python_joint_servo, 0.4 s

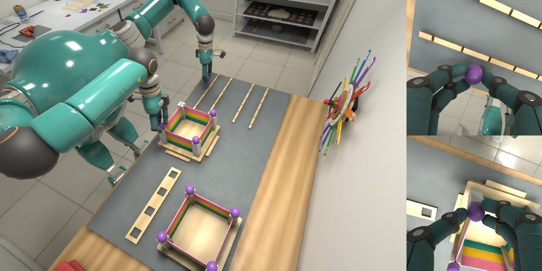R joints 134 45 -76 109 109 -90 -22, 405 12 130, 0 1 -100, -44 90 1, 17, tips 0 -17 145, 12 17 146, -12 17 147. L joints 133 120 -102 132 -79 84 -29, 357 390 61, 0 1 -100, 38 -93 -1, 15, tips 0 17 146, 12 -17 147, -12 -12 147. Torso joints 344. Camera 774 -295 651, -34 52 -79, 85 52 -3
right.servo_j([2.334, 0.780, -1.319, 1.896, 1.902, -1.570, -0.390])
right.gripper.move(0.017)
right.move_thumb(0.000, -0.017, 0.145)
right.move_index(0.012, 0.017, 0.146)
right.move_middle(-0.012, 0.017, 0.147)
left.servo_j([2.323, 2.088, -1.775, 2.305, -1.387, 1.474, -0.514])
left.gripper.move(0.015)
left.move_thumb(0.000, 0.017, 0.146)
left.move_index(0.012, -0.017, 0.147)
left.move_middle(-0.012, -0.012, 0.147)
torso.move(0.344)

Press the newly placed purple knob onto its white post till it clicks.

right.servo_j([2.369, 0.794, -1.314, 1.883, 1.941, -1.586, -0.404])
right.gripper.move(0.043)
right.move_thumb(0.000, -0.031, 0.145)
right.move_index(0.012, 0.030, 0.146)
right.move_middle(-0.012, 0.030, 0.147)
left.servo_j([2.398, 1.992, -1.700, 2.314, -1.294, 1.566, -0.104])
left.gripper.move(0.000)
left.move_thumb(0.000, 0.014, 0.145)
left.move_index(0.012, -0.013, 0.146)
left.move_middle(-0.012, -0.011, 0.147)
